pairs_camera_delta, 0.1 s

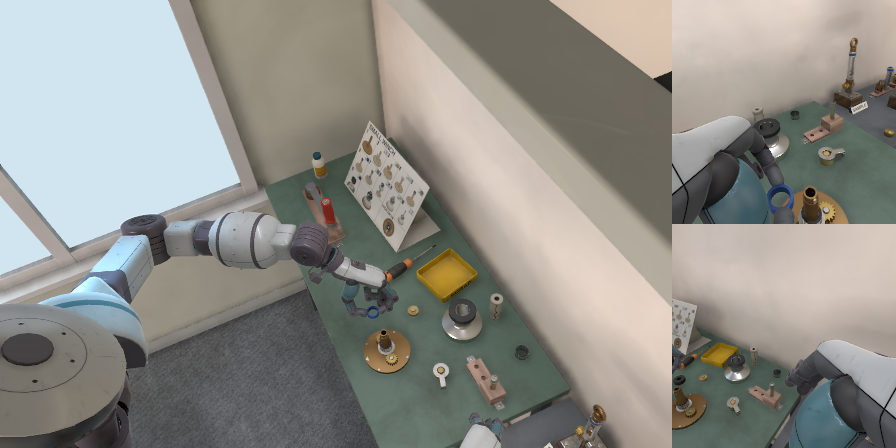R 215 411 1088, -16 30 94, 77 -56 31, 119, tips 21 -14 152, 30 130 154, 6 130 155. L 95 227 1494, 19 88 44, -98 21 2, 14, tips 24 -34 133, 26 -80 135, 9 -56 79. Camera 1438, -15 -63 -77

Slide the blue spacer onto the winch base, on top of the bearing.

R: position x=+0 y=+0 z=+0 rotation rx=+0.1 ry=+0.0 rz=+0.0 thumb thumb_x=+0 thumb_y=+0 thumb_z=+0 | L: position x=+20 y=+30 z=-16 rotation rx=-0.6 ry=+0.1 rz=-0.3 grip=-14 thumb thumb_x=+0 thumb_y=-4 thumb_z=-2 index index_x=+1 index_y=+6 index_z=-2 middle middle_x=+0 middle_y=+0 middle_z=+1
